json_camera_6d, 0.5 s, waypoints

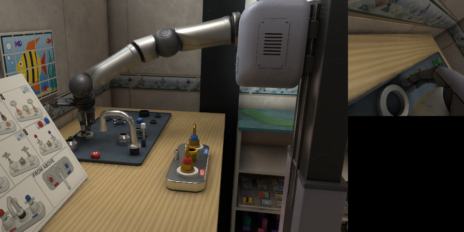R -301 52 1100, -1 96 29, -12 -29 95, 61, tips 12 2 104, 20 76 106, 5 76 105, -8 34 55. Base. Camera 396, 1 -96 -29
{"arm": {"position": [-0.301, 0.052, 1.100], "rotation": [-0.992, 0.030, -0.121, -0.124, -0.286, 0.950], "gripper": 0.061, "thumb": [0.012, 0.002, 0.104], "index": [0.020, 0.076, 0.106], "middle": [0.005, 0.076, 0.105], "ring": [-0.008, 0.034, 0.055]}, "base": [0.000, 0.000, 0.000]}

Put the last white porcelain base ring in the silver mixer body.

{"arm": {"position": [-0.301, 0.060, 1.103], "rotation": [-0.992, 0.029, -0.122, -0.125, -0.287, 0.950], "gripper": 0.033, "thumb": [0.013, 0.012, 0.104], "index": [0.020, 0.068, 0.106], "middle": [0.005, 0.067, 0.105], "ring": [-0.008, 0.034, 0.055]}, "base": [0.000, 0.000, 0.000]}
